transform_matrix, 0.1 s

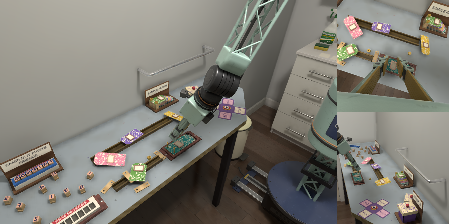R 720 -488 86, 7 -46 -89, -99 -17 1, 33. Camera 1249 4 726, -56 -58 -59, -72 69 1
matrix: 0.150 -0.986 0.070 0.720 -0.873 -0.165 -0.459 -0.488 0.464 0.008 -0.886 0.086; gripper: 0.033

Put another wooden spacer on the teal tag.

matrix: 0.299 -0.945 0.130 0.729 -0.852 -0.326 -0.409 -0.490 0.429 0.011 -0.903 0.087; gripper: 0.068
